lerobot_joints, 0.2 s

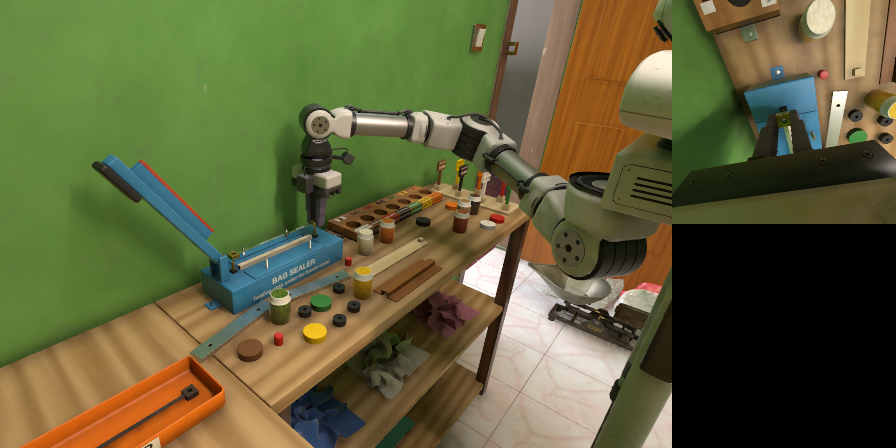R joints 32 105 -86 90 105 -95 -32, 768 128 101, 0 -2 -100, -100 -1 0, 17. Torso joints 511. Base. Camera 149 743 495, 61 -67 -42, -73 -68 4
{"j1.pos": 32.5, "j2.pos": 105.1, "j3.pos": -85.6, "j4.pos": 90.0, "j5.pos": 104.6, "j6.pos": -95.0, "j7.pos": -32.1, "grip.pos": 16, "t1.pos": 511.2, "forward.pos": 0.0, "left.pos": 0.0, "turn_left.pos": 0.0}

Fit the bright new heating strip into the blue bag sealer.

{"j1.pos": 32.2, "j2.pos": 104.6, "j3.pos": -85.9, "j4.pos": 90.0, "j5.pos": 103.9, "j6.pos": -94.4, "j7.pos": -32.0, "grip.pos": 8, "t1.pos": 511.3, "forward.pos": 0.0, "left.pos": -0.1, "turn_left.pos": 0.0}
